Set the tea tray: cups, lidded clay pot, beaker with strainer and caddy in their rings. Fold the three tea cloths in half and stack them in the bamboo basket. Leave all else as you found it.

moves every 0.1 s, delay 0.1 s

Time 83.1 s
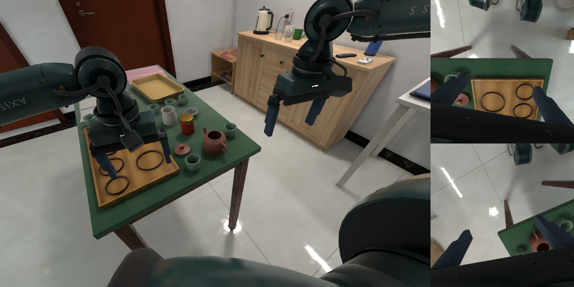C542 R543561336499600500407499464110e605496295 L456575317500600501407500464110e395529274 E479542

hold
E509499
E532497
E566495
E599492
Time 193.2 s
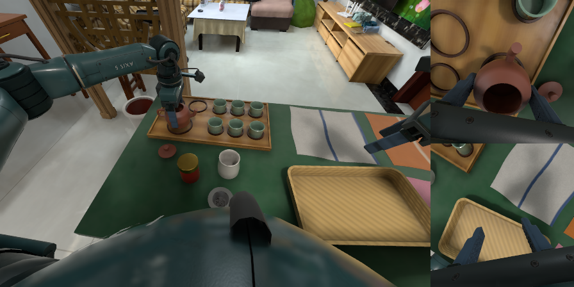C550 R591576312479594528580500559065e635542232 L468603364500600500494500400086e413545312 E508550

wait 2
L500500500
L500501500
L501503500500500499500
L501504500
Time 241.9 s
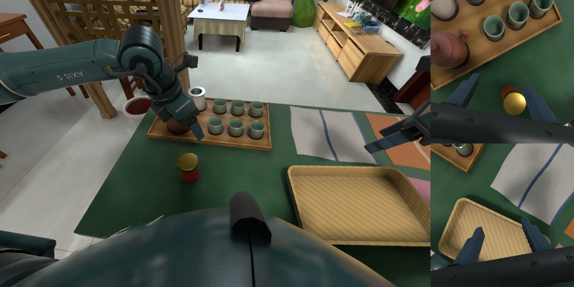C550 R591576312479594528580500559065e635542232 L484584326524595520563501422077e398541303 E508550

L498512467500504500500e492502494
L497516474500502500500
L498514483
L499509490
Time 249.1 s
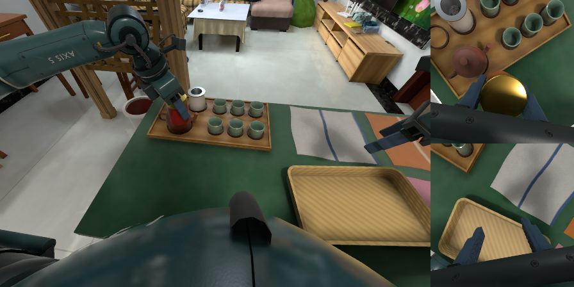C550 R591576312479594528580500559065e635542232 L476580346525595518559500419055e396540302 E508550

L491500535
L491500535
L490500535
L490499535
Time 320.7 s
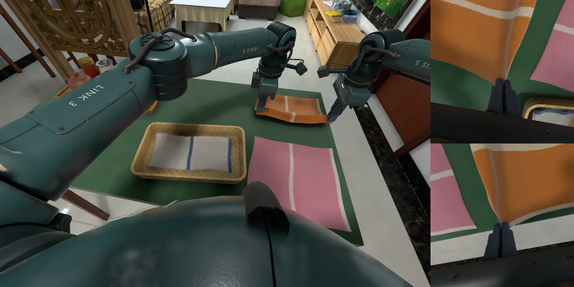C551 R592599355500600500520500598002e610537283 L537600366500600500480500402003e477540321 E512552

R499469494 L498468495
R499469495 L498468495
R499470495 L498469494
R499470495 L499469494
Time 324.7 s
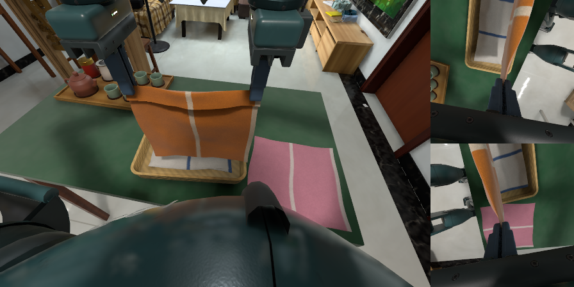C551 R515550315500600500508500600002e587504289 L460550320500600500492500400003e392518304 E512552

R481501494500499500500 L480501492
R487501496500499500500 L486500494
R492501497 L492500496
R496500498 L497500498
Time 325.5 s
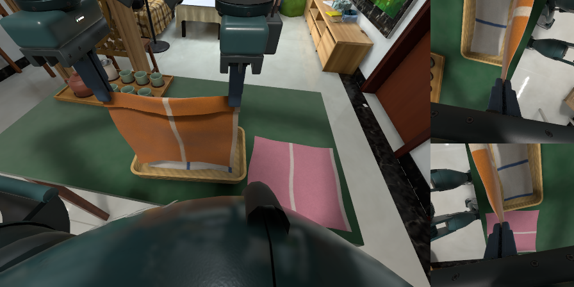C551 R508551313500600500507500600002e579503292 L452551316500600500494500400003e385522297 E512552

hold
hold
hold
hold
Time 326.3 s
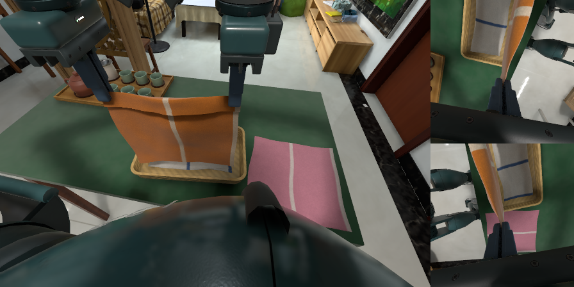C551 R508551313500600500507500600002e579503292 L452551316500600500494500400003e385522297 E512552

R500508501 L500508501
R501512500 L500511501
R501515501 L500514501
R501517502 L500516501
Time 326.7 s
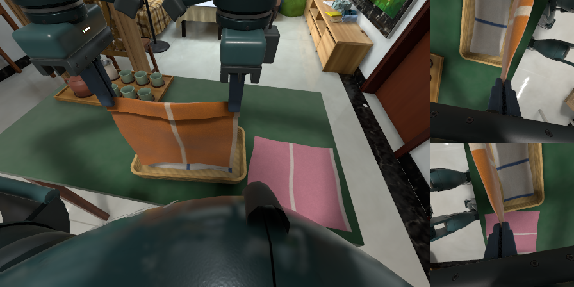C551 R508555313500600500507500600002e580505293 L452555317500600500494500400003e384524297 E512552

R501517503 L500517502
R501516504 L500516504
R501513508 L501513509
R501511512501499500500 L501511512
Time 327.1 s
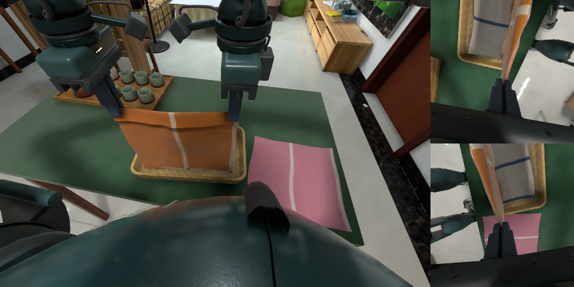C551 R508561314500600499507501600002e580507294 L452561318500600500494500400003e383526296 E512552

R501511513 L501511513
R501512512e498503502 L501512513
R501512512 L500512512
R501512512 L500512512
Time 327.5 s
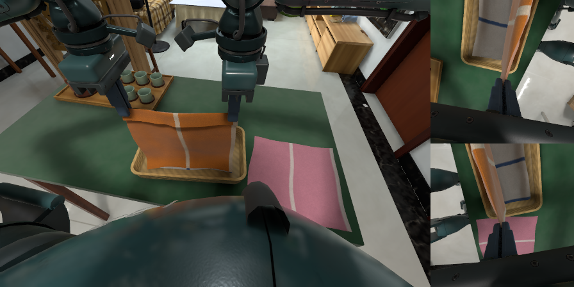C551 R508566320500600500506500600002e580510295 L453566324500600500494500400003e384528298 E512552

R501513512 L501512512e501500502
R501512512 L501512512
R501512512500500500500 L501512512
R501512512 L500512512
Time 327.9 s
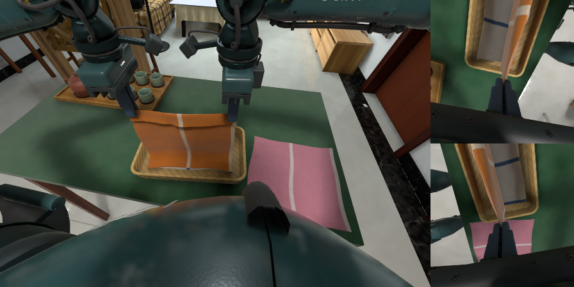C551 R509572326500600500506500600002e578514297 L453572329500600500494500400003e385529300 E512552

R501512512 L500512512
R501511512 L501512512
R501512512 L501512512
R501512512 L501512512
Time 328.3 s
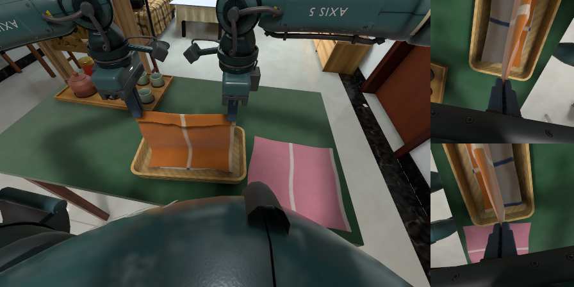C551 R509577330500600500506500600002e577516298 L453576334500600500493500400003e386530301 E512552

R501512512 L500512512
R501512512 L500512512
R501512512 L501512512
R501512512 L501512512
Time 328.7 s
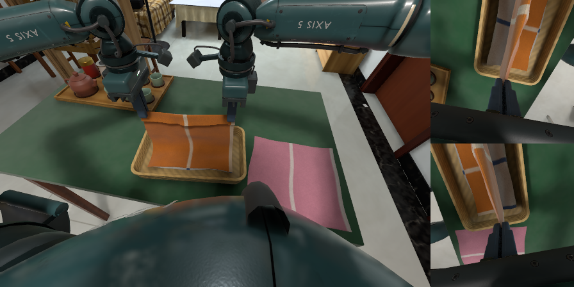C551 R509582335500600500506500600002e576520300 L454582339500600500494500400003e388532303 E512552

R501512512 L501511512
R501512512 L500512512
R501512511 L500512512
R501512511 L501512512
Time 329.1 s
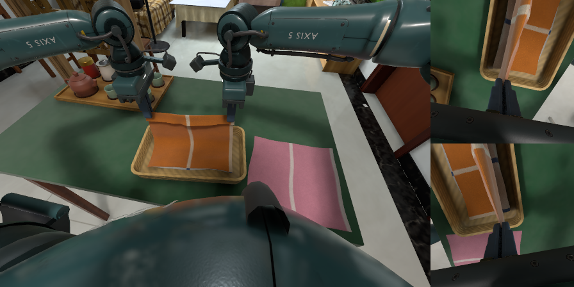C551 R510587341500600500506500600002e573524301 L454587345500600500493500400003e390534306 E512552

R501511511 L501511511
R501509510 L500509509
R501506507 L500506507
R500504504 L500504504
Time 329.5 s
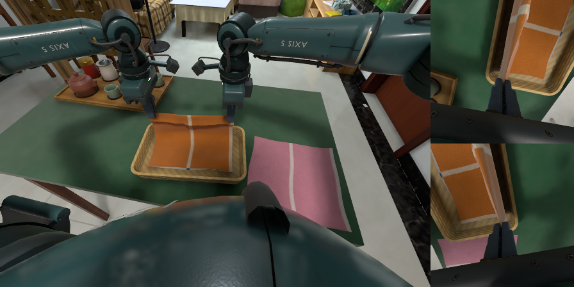C551 R510591345500600500506500600002e572527302 L454591348500600500494500400003e391535307 E512552

R500502502
hold
hold
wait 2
R500500498 L500500499
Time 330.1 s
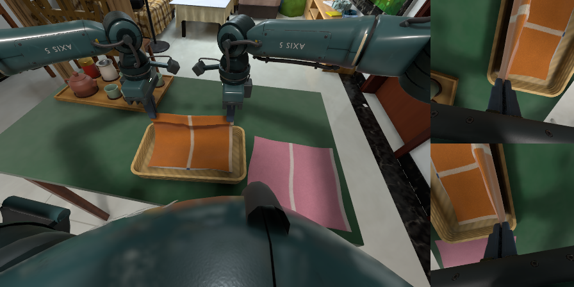C551 R510592346500600500506500600002e571527302 L454592349500600500494500400003e392535308 E512552

R500501496 L500501497
R500502493 L499502494
R500503491 L499504491
R500504488 L499504488
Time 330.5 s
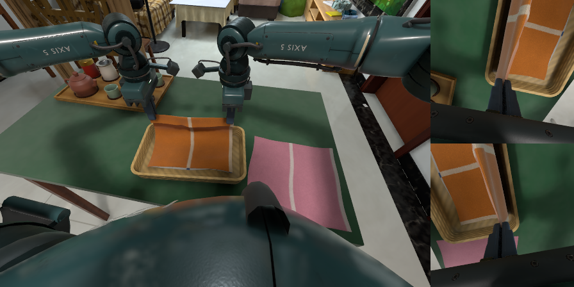C551 R510592343500600500506500600002e572527302 L454592347500600500494500400003e391536307 E512552

R500505486 L499505486
R499505485 L499505486
R499505486 L499506486
R500506487 L499507486
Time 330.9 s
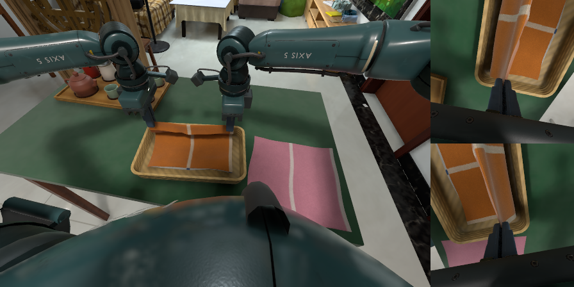C551 R510594338500600500506500600002e574527302 L454594342500600500494500400003e389536305 E512552

R500507487 L499507487e496498495
R499508487 L499507487
R499508487 L499507487
R499508487 L499508487
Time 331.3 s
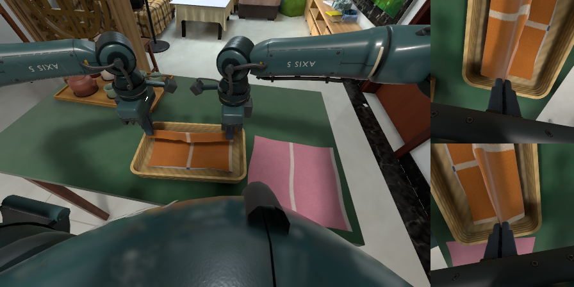C552 R510594331500600500506500600002e577524300 L454594334500600500494500400003e388533301 E512552

R500508488 L499509488
R500509488 L499509488
R499510489e501500500 L499510489
R499511489 L499511490
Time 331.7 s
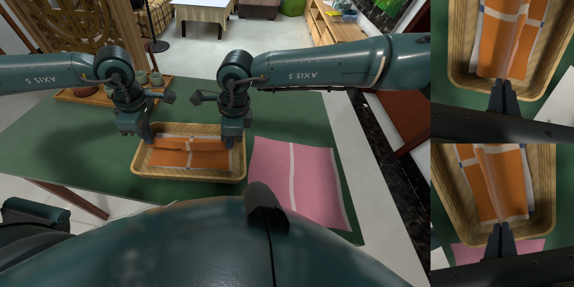C552 R510598325500600500506500600002e579525300 L454598329500600500494500400003e386535298 E512552

R499511491 L499511491
R500513494 L499513494
R500513498 L500514498
R500513500 L500513500
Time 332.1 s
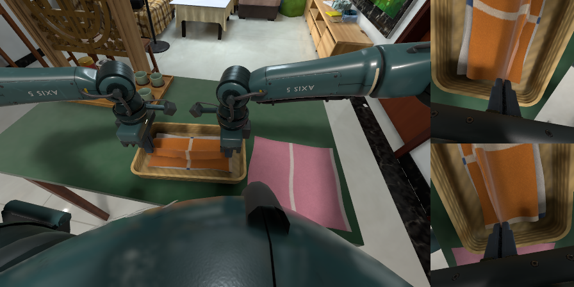C551 R509606324500600500506500600002e578530301 L453606328500600500493500400003e384539300 E512552

R500511501 L500511501
R500508502 L500508502
R501505502 L500505502
hold
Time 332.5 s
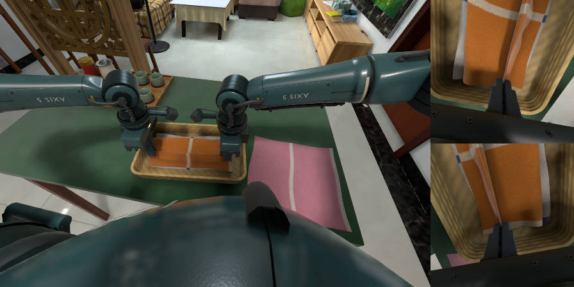C551 R509610324500600500506500600002e577533302 L453610328500600500494500400003e385541300 E512552

hold
R500501499
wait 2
L499501499
R500502499
R500503497 L499502497
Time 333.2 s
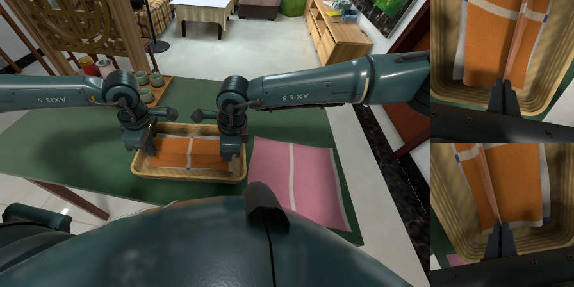C551 R509610324500600500506500600002e577533302 L453610328500600500493500400003e385541300 E512552

R500504495 L500504496
R500505495499500499500 L499505495
R500506495 L499506496
R499507496 L499507497
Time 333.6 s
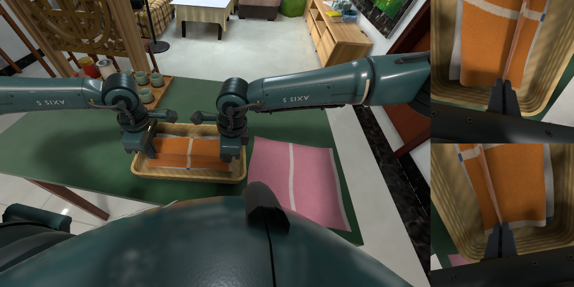C551 R509611323500600500506500600002e577533302 L453611327500600501494501400003e384541300 E512552

R500509497 L499508497
R501509499 L500509498
R500504501 L500507500
R501502501 L500503501
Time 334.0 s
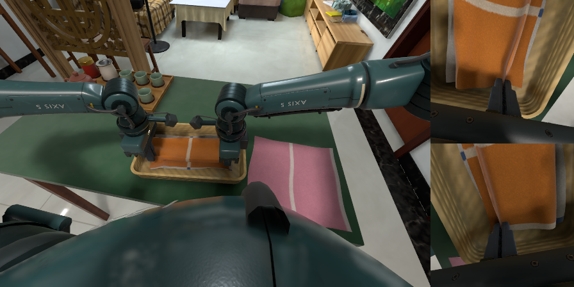C551 R508613322500600499506501600002e576534302 L453613326500600500494500400003e384542300 E512552

R501503501
hold
hold
R501503501500500500540 L499502500499500501540
R501503501500500500540 L499502500499500501540
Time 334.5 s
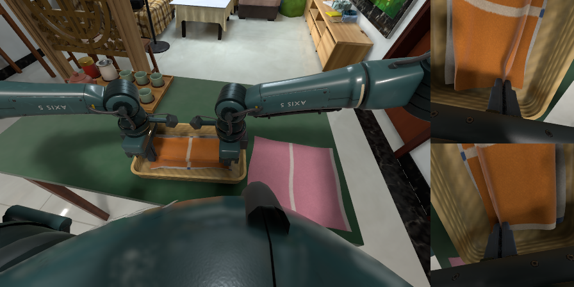C551 R508613322500600500506500600002e576534302 L453614326500600500494500400003e384542300 E512552

R501503501500500500540 L499501500500500500540
R501503500500500500540 L500501500500500500533
R501503500500500499540 L500502501
R500503501500500499540
